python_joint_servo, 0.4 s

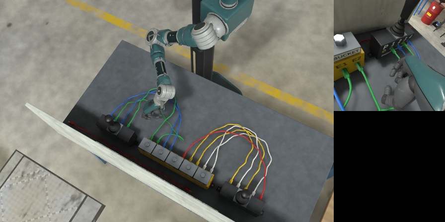R joints -54 11 59 129 16 -89 105, 45 -538 103, 26 -10 -96, -69 -72 -11, 13, tips 17 28 106, 17 67 108, 7 44 74, -10 40 66, -21 39 59. Torso joints 781. Base. Camera 646 -836 1760, -32 21 -92, 70 71 -9
arm.servo_j([-0.950, 0.183, 1.024, 2.248, 0.278, -1.548, 1.839])
arm.gripper.move(0.013)
arm.move_thumb(0.017, 0.028, 0.106)
arm.move_index(0.017, 0.067, 0.108)
arm.move_middle(0.007, 0.044, 0.074)
arm.move_ring(-0.010, 0.040, 0.066)
arm.move_little(-0.021, 0.039, 0.059)
torso.move(0.781)
base.move(0.000, 0.000, 0.000)

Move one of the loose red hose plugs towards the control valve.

arm.servo_j([-1.036, 0.071, 1.022, 2.314, 0.264, -1.390, 1.720])
arm.move_thumb(0.017, 0.027, 0.106)
arm.move_little(-0.021, 0.039, 0.060)
